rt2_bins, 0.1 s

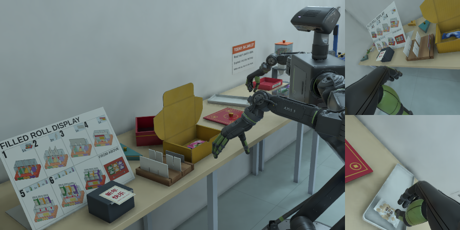R 164 -634 96, 3 -2 -100, 87 -50 4, 11, tips 18 34 125, 21 60 126, 4 59 126, -13 61 122, -28 62 110. L 438 328 148, 0 -1 -100, -100 -1 0, 96, tips 15 12 123, 21 -106 124, 4 -106 125, -13 -107 122, -28 -104 102. Base. Camera 623 1549 740, 2 -94 -34, -100 0 -5

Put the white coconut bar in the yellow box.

0 128 128 128 128 128 128 227 128 128 128 128 128 128 128 128 128 128 128 128 128 128 128 128 128 128 128 128 128 0 128 128 128 128 128 128 128 128 128 128 128 128 128 128 128 128 128 128
